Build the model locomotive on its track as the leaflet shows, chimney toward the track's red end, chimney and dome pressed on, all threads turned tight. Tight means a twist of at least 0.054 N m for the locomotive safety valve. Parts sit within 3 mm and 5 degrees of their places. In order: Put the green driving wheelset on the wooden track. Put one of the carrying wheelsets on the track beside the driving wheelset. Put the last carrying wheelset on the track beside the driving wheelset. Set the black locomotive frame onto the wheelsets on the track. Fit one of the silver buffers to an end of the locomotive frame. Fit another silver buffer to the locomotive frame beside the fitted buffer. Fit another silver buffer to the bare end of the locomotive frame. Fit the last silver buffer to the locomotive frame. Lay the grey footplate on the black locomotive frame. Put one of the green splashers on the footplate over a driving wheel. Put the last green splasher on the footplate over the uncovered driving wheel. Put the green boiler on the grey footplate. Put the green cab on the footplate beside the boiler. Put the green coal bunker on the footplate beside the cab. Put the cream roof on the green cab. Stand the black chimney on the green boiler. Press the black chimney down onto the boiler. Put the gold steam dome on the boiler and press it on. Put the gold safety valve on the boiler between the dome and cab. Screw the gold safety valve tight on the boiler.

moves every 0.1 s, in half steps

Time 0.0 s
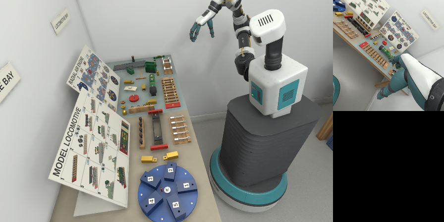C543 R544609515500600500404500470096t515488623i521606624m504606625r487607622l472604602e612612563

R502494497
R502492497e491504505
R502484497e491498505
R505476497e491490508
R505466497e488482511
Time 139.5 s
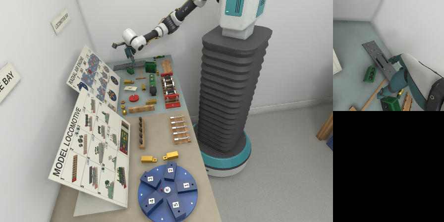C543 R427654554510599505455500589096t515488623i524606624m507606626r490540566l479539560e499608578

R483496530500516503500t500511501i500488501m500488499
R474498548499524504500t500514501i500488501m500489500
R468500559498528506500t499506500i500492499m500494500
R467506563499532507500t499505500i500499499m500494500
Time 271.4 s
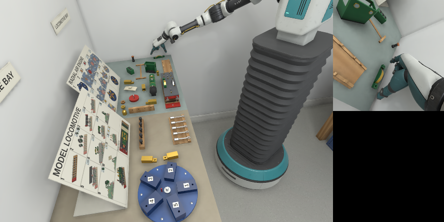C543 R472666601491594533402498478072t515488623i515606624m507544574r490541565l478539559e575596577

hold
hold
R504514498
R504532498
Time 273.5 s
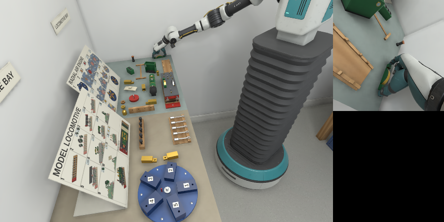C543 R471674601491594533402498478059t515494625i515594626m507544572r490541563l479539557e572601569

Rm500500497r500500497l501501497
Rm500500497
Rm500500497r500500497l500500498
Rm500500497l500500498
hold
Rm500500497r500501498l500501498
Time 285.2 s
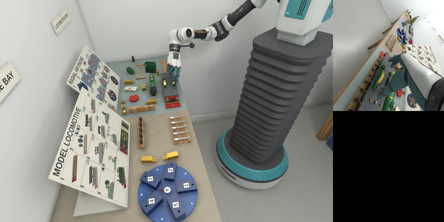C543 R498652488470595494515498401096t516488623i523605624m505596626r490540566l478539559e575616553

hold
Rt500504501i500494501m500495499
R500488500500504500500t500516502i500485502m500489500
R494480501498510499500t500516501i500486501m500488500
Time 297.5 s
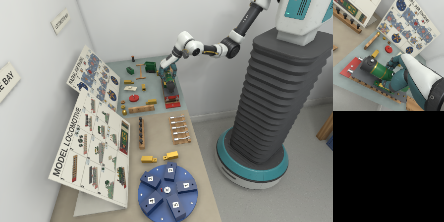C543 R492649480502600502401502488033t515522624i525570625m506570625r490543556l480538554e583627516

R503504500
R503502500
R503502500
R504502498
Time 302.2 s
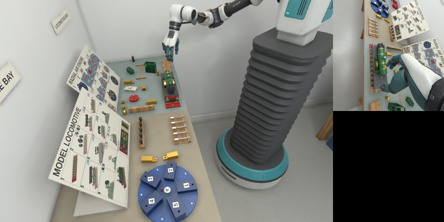C543 R501627504501599515456514411056t515511625i524583626m506582625r490540566l479539560e569600566

R515478530504460495500
R513480531502460497500
R515480532504460498500
R515480532505460497500
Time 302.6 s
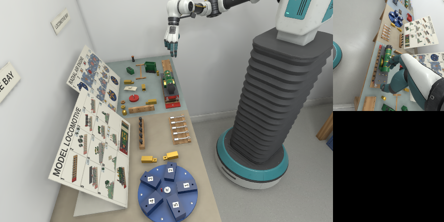C543 R504623511498598518483517403056t515511625i524583626m506582625r490540566l479539560e567588575

R516478531504460495500
R516478531502460497500
R515480532502462497500
R515480532505462497500
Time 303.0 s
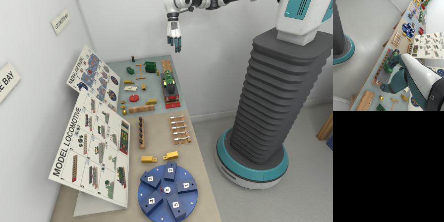C543 R507620518495598519511519403056t515511625i524583626m506582625r490540566l479539560e566578579

R515480532505460497500
R516478531505460497500
R516478531504460495500
R515480532504460495500
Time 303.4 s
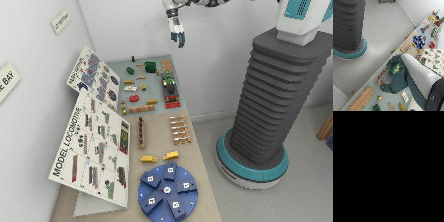C543 R509616525492598520538522410056t515511625i524583626m506582625r490540566l479539560e566574579

R515480532505460497500
R516480531504462498500
R516482528502466497500
R513486523502472497500
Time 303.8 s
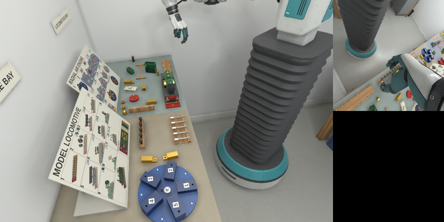C543 R512613531488597520560523424056t515511625i524583626m506582625r490540566l479539560e565571580

R509488515504480498500
R507492508503490500500
R503494502501496498500
hold
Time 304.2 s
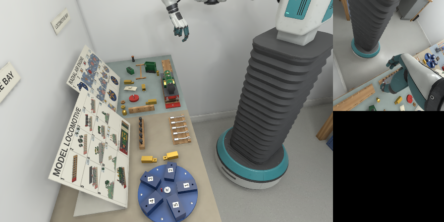C543 R512612533488597520566523428056t515511625i524583626m506582625r490540566l479539560e565571580

R502498497500500500500
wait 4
R501498498
hold
hold
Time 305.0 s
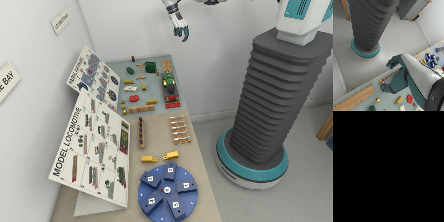C543 R512612533488597520566523428056t515511625i524583626m506582625r490540566l479539560e565571580

hold
B502498500
B508491500
R500498497 B517482499
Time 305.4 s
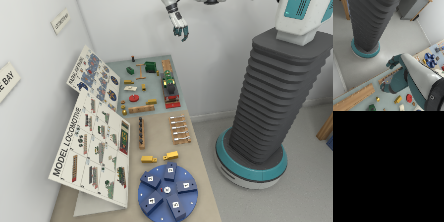C543 R511611533487597520566524428056t515511625i524583626m506582625r490540566l479539560e563571580

B526473498
B534465498
B539459498
B542455498
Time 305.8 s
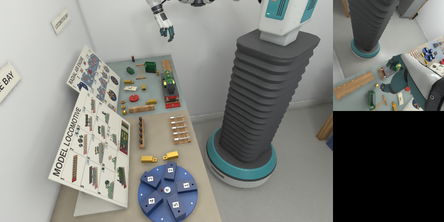C543 R487612538488597520565523428056t515511625i524583626m506582625r490540566l479539560e544573583

B543455498
B542456498
B540459498
B534464498
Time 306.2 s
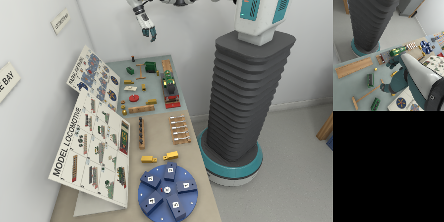C543 R462612543488597520565523427056t515511625i524583626m506582625r490540566l479539560e519571588

B528470499
B520479499
B511488499
hold
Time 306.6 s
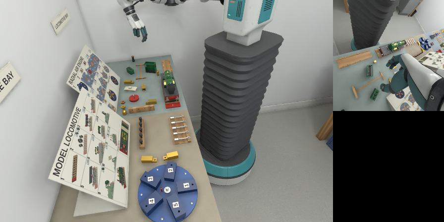C543 R451612545488597520565523427056t515511625i524583626m506582625r490540566l479539560e506570592

hold
hold
hold
hold
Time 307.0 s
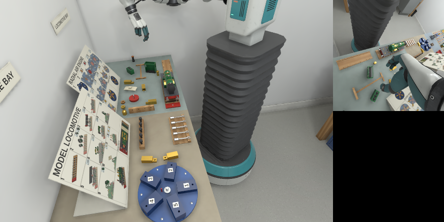C543 R453612545488597520565523427056t515511625i524583626m506582625r490540566l479539560e506572591

hold
hold
hold
hold
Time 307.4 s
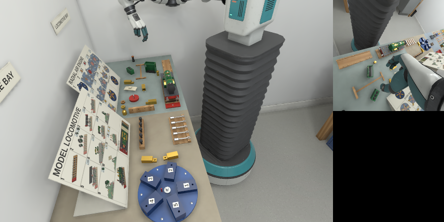C543 R452612545488597520565523427056t515511625i524583626m506582625r490540566l479539560e506572591

hold
hold
R504514501496492499500t500489500i500511500m500511500
R508532503493484499500t500483500i500517500m500517500
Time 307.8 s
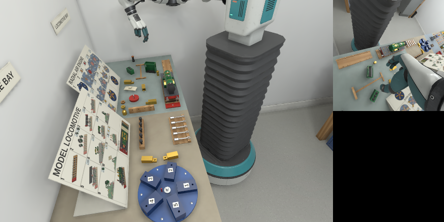C543 R452614545488598518567522429067t515506625i524588626m507588626r490540566l479539560e506571591

R511548506488476498500
R511554506487472497500
R511550506487474497500
R510540503488480498500
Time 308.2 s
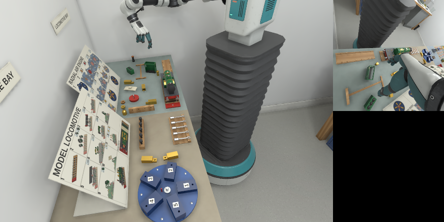C543 R454625546487599507579515440090t515494625i524600626m507599625r490540566l479539560e507573592

R509532505490484500500
R509530505491484498500
R509536505488482498500
R511542506487482500500
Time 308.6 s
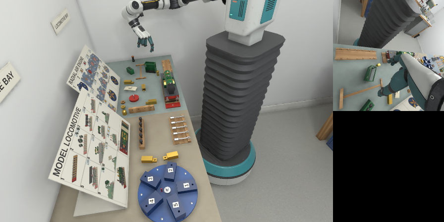C543 R456632547488599498586510449090t515494625i524600626m507599625r490540566l479539560e508576592

R511538506488484498500
R508530503491486498500
R509534502488484498500
R511542506487482500500
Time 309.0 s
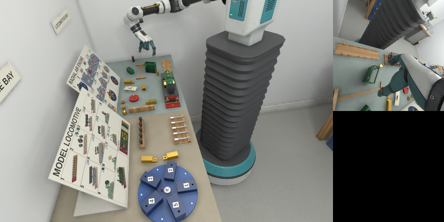C543 R457640548490599488591505459090t515494625i524600626m507599625r490540566l479539560e510581591

R511550509484480500500
R511552509483478499500
R511542506486482499500
R509528502490488500500
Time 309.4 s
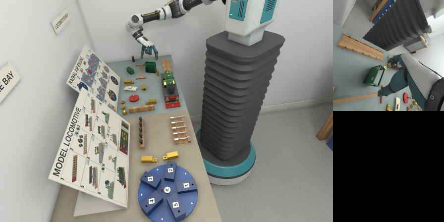C543 R459650549492597476596500471090t515494625i524600626m507599625r490540566l479539560e511589589

R506512499494494501500
hold
hold
hold
hold
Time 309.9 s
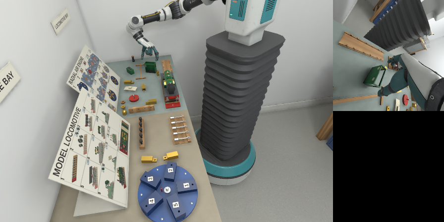C543 R459651549493596475596500473090t515494625i524600626m507599625r490540566l479539560e512590588

R503516500
R500534500503500500500
R501540498
R500530497
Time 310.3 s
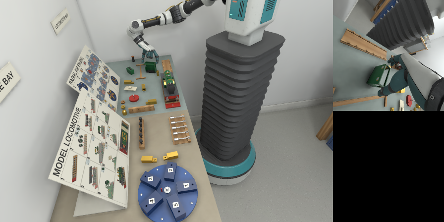C543 R459658549493597475596500473090t515494625i524600626m507599625r490540566l479539560e512595585

R503514500
R503502500
hold
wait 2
Rt500504500i500496500m500495500
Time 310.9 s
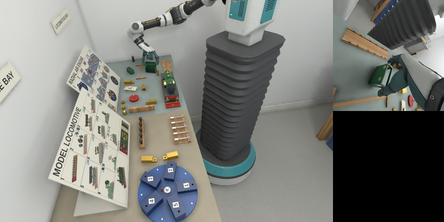C543 R459659549493597476596500473090t515494625i524600626m507599625r490540566l479539560e512597584

hold
Rt500504500i500496500
Rt500504500i500496500m500495500
Rt500504500i500496500m500495500
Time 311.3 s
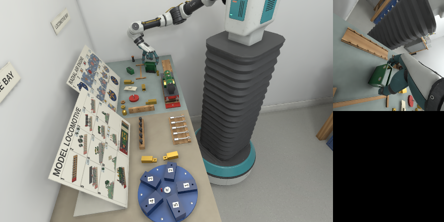C543 R459659549493597476596500473080t515499625i524595626m506594625r490540566l479539560e512597584

Rt500504500i500496500m500495500
Rt500503500i500496500m500495500
Rt500503500i500496500m500501500
Rt500503500i500496500m500501500
Rt499500500i500501500m500499500
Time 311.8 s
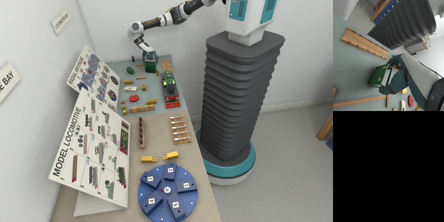C543 R459659550493597476596500473072t515503625i524590626m506590626r490540566l479539560e512597584

Rt500508500i500497500m500494499r500500498l500500499
Rt501516500i499492500m500490499r500500497l501500497
R501496498500498500500t501522499i499489500m500488499
Rr500500497
Rt501522499i500488500m500488499r500500497l501500498
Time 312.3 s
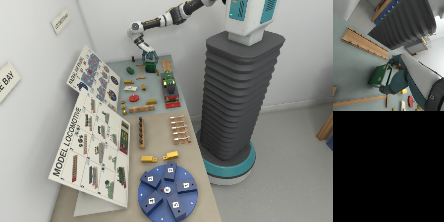C543 R459659549493597476596500473069t515505625i524589625m507589625r490540562l479539556e512597584

Rl501500498
Rr500500497l500500498
Rl500500498
Ri499489500r500501497l500500498
R502494497
R502478497r500501498l500501498
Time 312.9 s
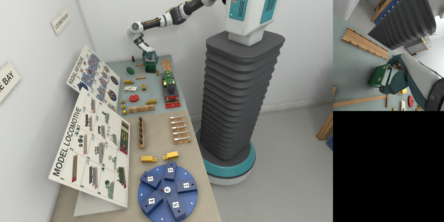C543 R459659549493597476596500473068t515505625i524588626m507588625r490540559l479540553e512597584

R501458498
R503448500
R503450500500502500500r500501499l500501499
R500452500503504500500
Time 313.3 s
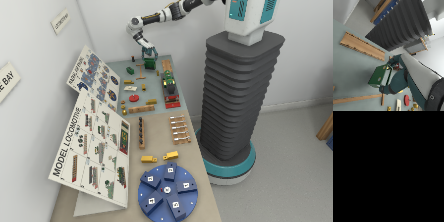C543 R459652549493597476596500473068t516504625i524588626m507588625r490541557l478541552e511591588

R494450498504506501500
R490448497507510501500r500501499l500501499
R488444496510514500500
R484432495514520501500
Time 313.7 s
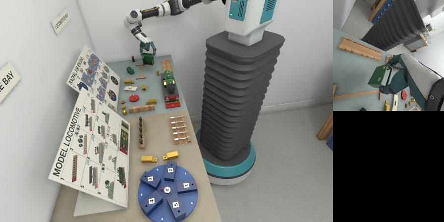C543 R457642549491598481594502467068t516504625i524588626m507588625r490542556l478542551e510584590

R479422494516524502500
R482428493516522502500
R489444494512516502500
R495454493512514502500
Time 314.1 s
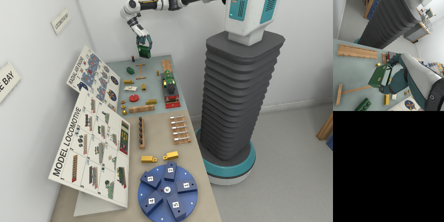C543 R453629549488599493588507454068t516504625i524588626m507588625r490542556l478542551e507577591

R498454493512514502500
R499448492514516501500
R500444490514516501500
R503452490513514503500
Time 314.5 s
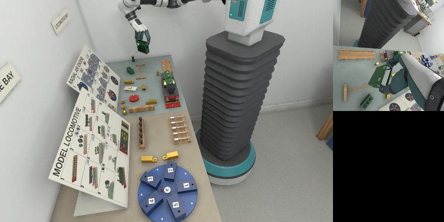C543 R452620548487599503583513446068t515504625i524588626m507588625r490542556l478542551e506574591

R505462491510512503500
R509468489513514503500
R513470487517518504500
R517476485519516505500
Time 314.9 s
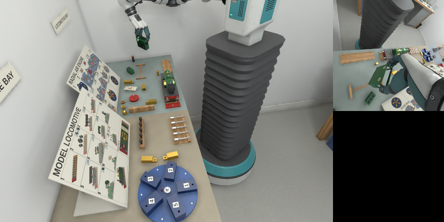C543 R453614546486598514577520439068t515504625i524588626m507588625r490542556l478542551e506572591

R517486485517514504500
R514494488513510503500
R511498493509506502500
R507498495504504501500
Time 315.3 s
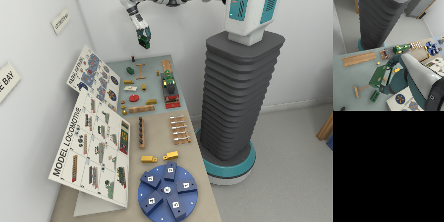C543 R455612545485596525571528436068t515504625i524588626m507588625r490542556l478542551e506572591

hold
hold
R503496500
hold
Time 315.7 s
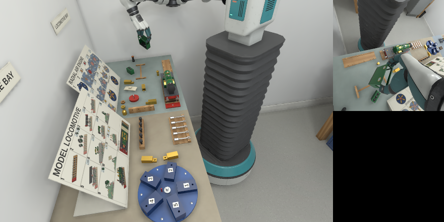C543 R456613545485596525570528435068t515505625i524588626m507588625r490542556l478542551e506572591

hold
B497502500
B487507500
B474515501
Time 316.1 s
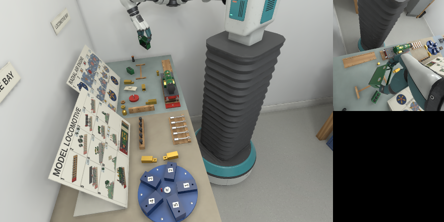C543 R457614545486596525571528435068t515504625i524588626m507588625r490542556l478542551e508572592

B462522502
B454526502
B451528501
B453528501
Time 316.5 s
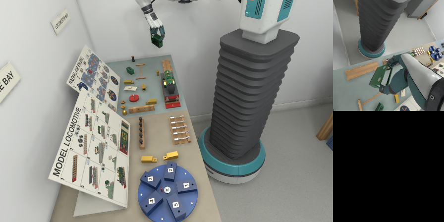C543 R480612547485595525571529435068t515505625i524588626m507588625r490542556l478542551e529570595

B459524501
B470517501
Rt502523499m499488499r499501500 B483509501
hold
